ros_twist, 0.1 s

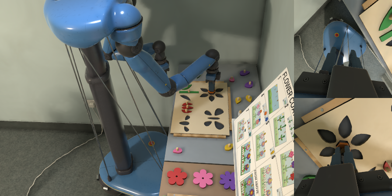R 490 31 46, 0 0 -100, -47 -88 0, 11. L 222 160 73, 0 0 -100, 46 -89 0, 35. Base. Camera 133 -1282 1185, -1 76 -65, 99 -9 -13

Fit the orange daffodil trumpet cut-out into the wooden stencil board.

right_twist: {linear: {x: 0.002, y: 0.000, z: -0.016}, angular: {x: 0.00, y: 0.00, z: 0.00}}
right_gripper: {position: 0.000}
left_twist: {linear: {x: 0.000, y: 0.000, z: 0.000}, angular: {x: 0.00, y: 0.00, z: 0.00}}
left_gripper: {position: 0.034}
cmd_vel: {linear: {x: 0.000, y: 0.000}, angular: {z: 0.00}}
